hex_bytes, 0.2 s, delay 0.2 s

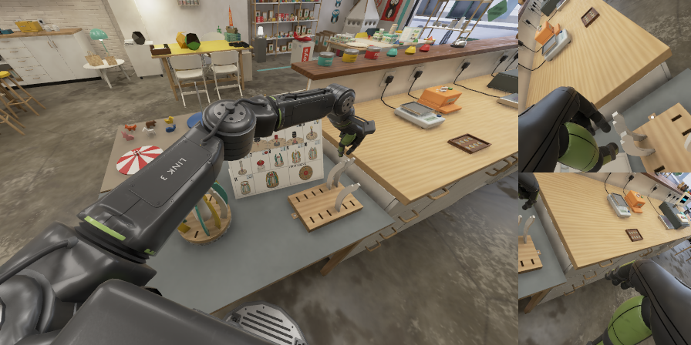R 420 211 132, 0 100 1, 53 -1 85, 96, tips 15 -12 123, 21 106 124, 4 106 125, -13 107 122, -28 104 102. L 297 380 464, 0 100 2, -92 0 -38, 7, tips 15 -31 124, 16 -62 126, 6 -44 74, -10 -40 66, -21 -39 60. Base. Head 17 46. Camera 1407, 0 72 70, 100 0 0

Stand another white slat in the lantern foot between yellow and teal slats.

8008008008008008000008008008008008008008008008008008008008008008008128098EE800800800EDC800800800800800800800800800800800800800800800800800800800800
